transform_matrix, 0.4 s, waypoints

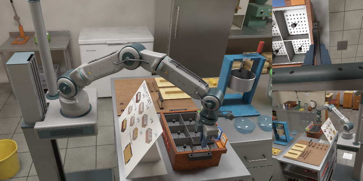R 619 -362 176, 1 0 -100, -2 -100 0, 13. Base. Camera 228 -1004 859, 13 84 -52, 99 -15 1
matrix: 1.000 -0.018 0.008 0.619 -0.018 -1.000 -0.001 -0.362 0.008 0.001 -1.000 0.176; gripper: 0.013
base: 0.000 0.000 0.000

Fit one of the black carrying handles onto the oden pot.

matrix: 1.000 -0.010 0.002 0.619 -0.010 -1.000 0.005 -0.361 0.001 -0.005 -1.000 0.166; gripper: 0.000
